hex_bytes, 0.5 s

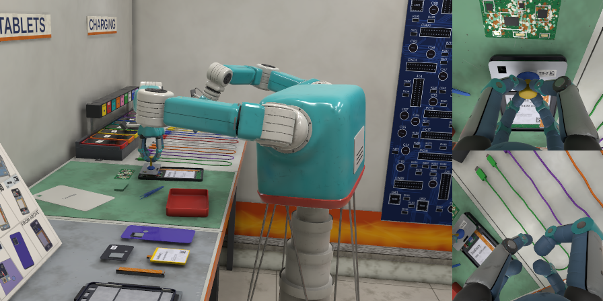R -90 388 1778, -35 94 2, 94 35 -2, 6, tips 0 0 123, 19 0 91, 0 19 91, -19 0 91. L -223 447 1591, 1 100 -1, -71 2 70, 11, tips 0 12 120, 12 0 121, 0 -12 121, -12 0 121. Base. Camera 1303, 1 25 97, 100 -4 0

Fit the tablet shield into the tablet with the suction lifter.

800800800800800800F308008008008008008008008008008008008007FD8028B3800800800FFF80080581380B7F37FE8008008008017F37F3800800800
